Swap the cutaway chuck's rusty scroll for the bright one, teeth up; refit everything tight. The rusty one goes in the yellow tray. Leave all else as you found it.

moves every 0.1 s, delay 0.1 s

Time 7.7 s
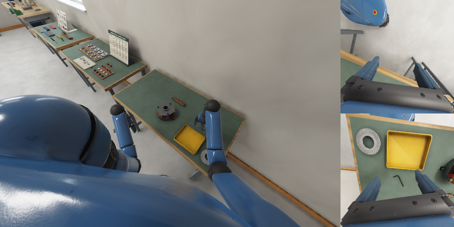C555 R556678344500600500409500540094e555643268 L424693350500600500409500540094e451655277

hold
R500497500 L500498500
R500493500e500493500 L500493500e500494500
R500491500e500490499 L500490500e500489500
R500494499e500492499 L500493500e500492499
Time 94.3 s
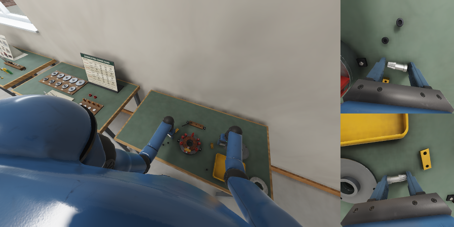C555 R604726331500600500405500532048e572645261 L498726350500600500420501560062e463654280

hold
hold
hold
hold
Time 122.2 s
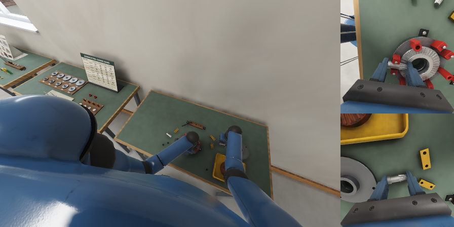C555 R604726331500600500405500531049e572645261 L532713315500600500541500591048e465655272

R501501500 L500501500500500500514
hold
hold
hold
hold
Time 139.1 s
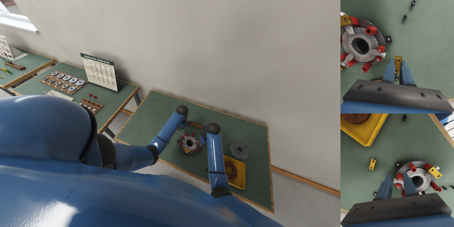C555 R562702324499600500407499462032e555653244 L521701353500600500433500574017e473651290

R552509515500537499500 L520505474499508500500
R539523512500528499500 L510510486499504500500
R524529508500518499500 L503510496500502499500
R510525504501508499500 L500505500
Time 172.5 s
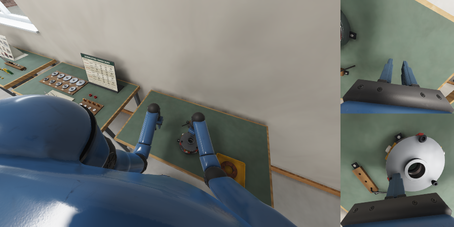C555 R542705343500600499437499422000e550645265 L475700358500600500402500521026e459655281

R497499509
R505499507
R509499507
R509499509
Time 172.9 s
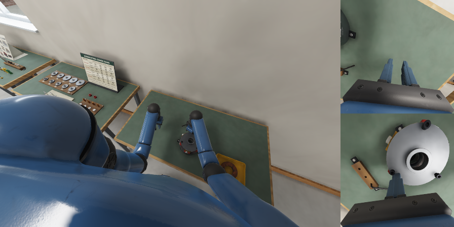C555 R541704346500600500437500422000e549643267 L476701357500600500402500521026e459654280

R509499510
R508500508500500500500
R507500501
R507500493
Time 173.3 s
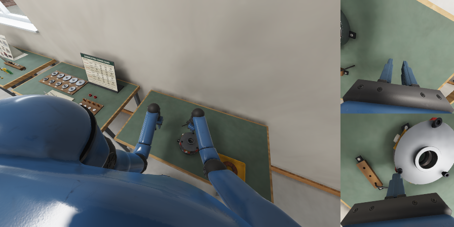C555 R544704351500600500437500422000e550641271 L475701357500600500402500521026e459655280

R510500488
R514500485
R514500486
R511500489
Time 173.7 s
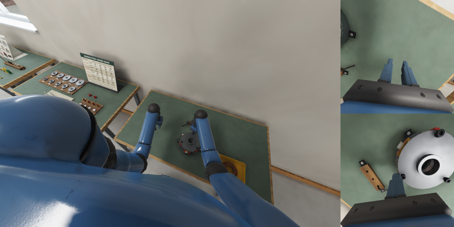C555 R548704347500600501437500422000e552644266 L475701357500600500402500521026e459654280

R503500491
R496499493
R491499492
R489500490
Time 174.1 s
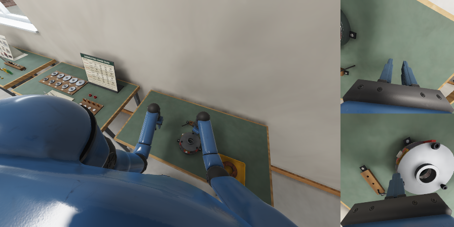C555 R550704344500600500437500422000e552645264 L475700358500600500402500521026e458655281

R490500490
R492499492
R493499499
R492500507
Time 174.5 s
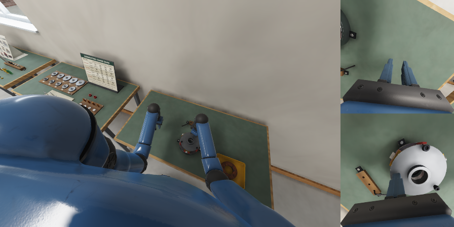C555 R547704340500600500437500422000e552647260 L475701357500600500402500521026e459655280

R488500513
R485500516
R484499515
R486499510
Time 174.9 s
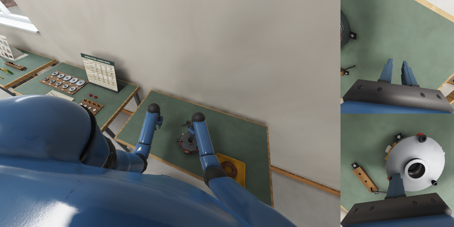C555 R542705344500600499437499422000e550645265 L475700358500600500402500521026e459655281

R491499506
hold
hold
hold
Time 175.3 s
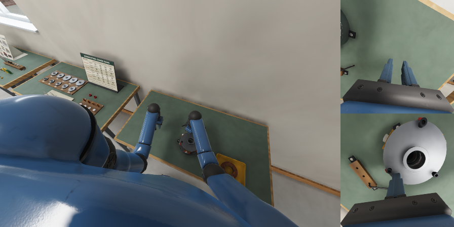C555 R538704345500600500437500422000e549644266 L475701357500600500402500521026e459654280

hold
hold
R500492500
R497485498500503500500
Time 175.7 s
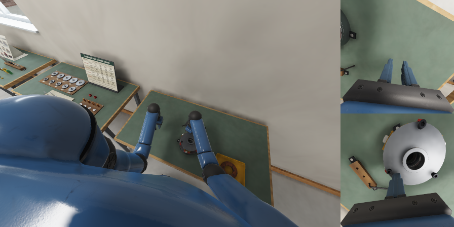C555 R538704345500600500437500422000e548644266 L475700357500600500402500521026e459655280

R485487489500516500500
R473494479500528500500
R469501476500532500500
R471506478500530500500
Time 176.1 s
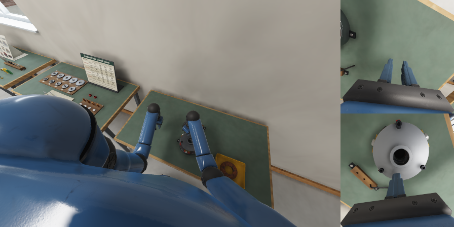C555 R532700341500600500421500439000e546646262 L475701357500600500402500521026e459654280

R482510487500519500500
R494512495
R500509493
R501503487
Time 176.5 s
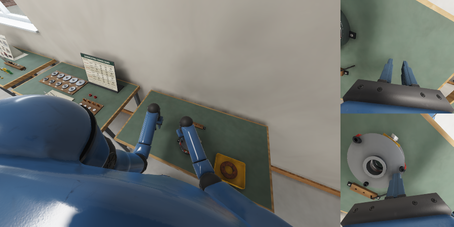C555 R524704335500600500407501464000e545648258 L476700358500600500402500521026e459655281

R504500483
R505499478
R505499480
R504499485499500500500
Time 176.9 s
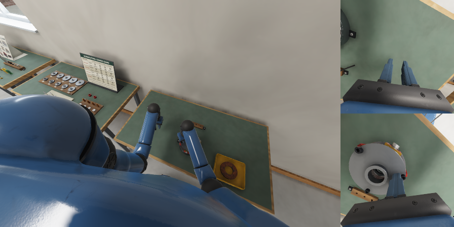C555 R525704328500600501407501464000e546651250 L475701357500600500402500521026e458654279

R498499491
R492499497
R489500498
R487499497
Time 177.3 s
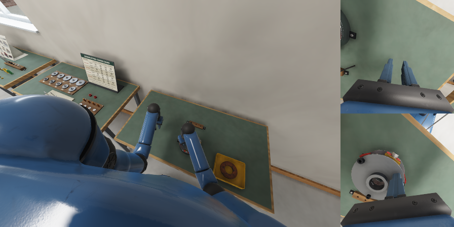C555 R525704325501600500407501464000e547652248 L475700358500600500402500521026e459655281

R487499497
R489499498
R493500503
R496499510
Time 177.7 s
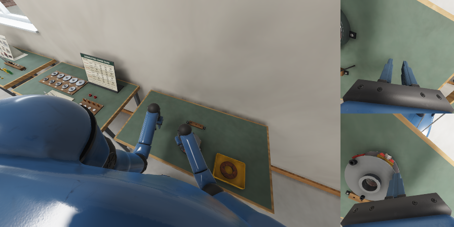C555 R521704323501600500407500464000e546652247 L475701357500600500402500521026e459655280

R496499517
R496499522
R495499520
R496499515
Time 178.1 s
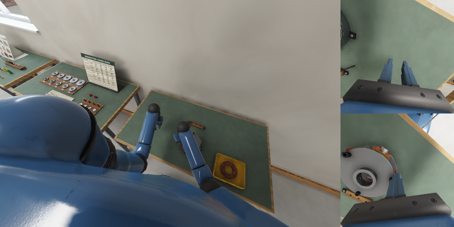C555 R518705328500600499407500464000e544650253 L476700358500600500402500521026e459655281

R502499509
R508499503
R511499502
R513499503
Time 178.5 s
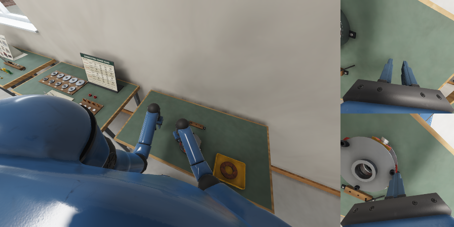C555 R518704331500600500407500464000e543648255 L475701357500600500402500521026e459654280

R513500504
R511500503
R507499498
R503500490
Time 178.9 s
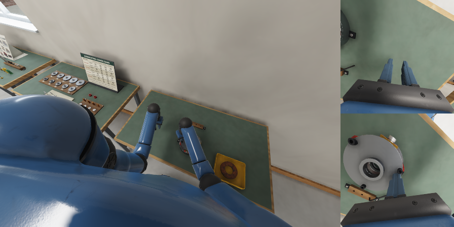C555 R523704334500600500407500464000e545648257 L476701357500600500402500521026e459654280

R503500484
R504500480
R505500481
R504500484
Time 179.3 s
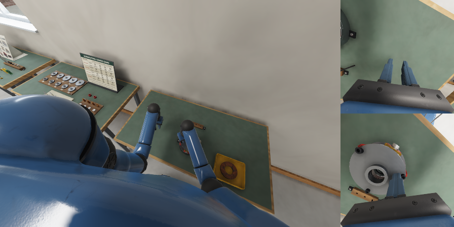C555 R525704328500600500407501464000e546650250 L475701357500600500402500521026e458654279

R499500491
R492500496
R488500498
R486500497
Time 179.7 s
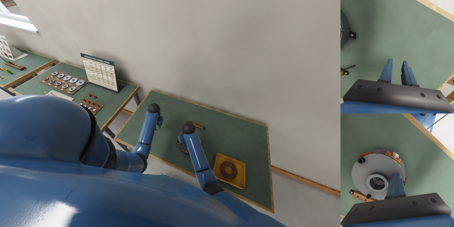C555 R526704325501600500407501464000e547652248 L475700358500600500402500521026e459655281

R486499496
R489499497
R494500503
R497500510
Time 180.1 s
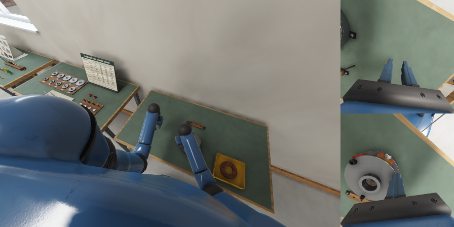C555 R521704323501600500407500464000e546652247 L475701357500600500402500521026e459655280

R496499517
R494499522
R493499521
R493499516
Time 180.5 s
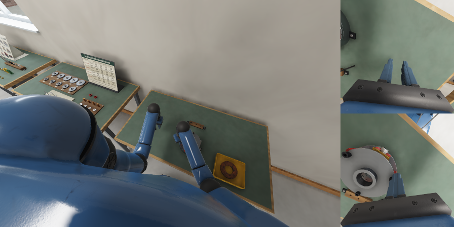C555 R518705328500600499407500464000e544650254 L476700358500600500402500521026e459655281

R495499509
hold
hold
hold
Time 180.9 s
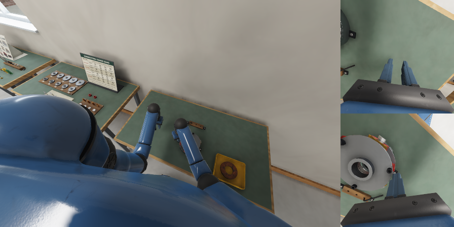C555 R516704332500600500407500464000e542648256 L475701357500600500402500521026e459654280

hold
hold
R500493501 L507502503499494499500
R503487499500503500500 L517503505498486498500
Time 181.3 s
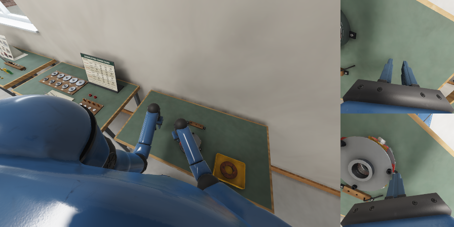C555 R516704332500600500407500464000e542648257 L475700358500600500402500521026e459655280

R517488494500513500500 L531505508497474497500
R533493488500525500500 L543508512496462496500
R545496485500534500500 L552509514495455494500
R551499483500538500500 L557510516494452493500
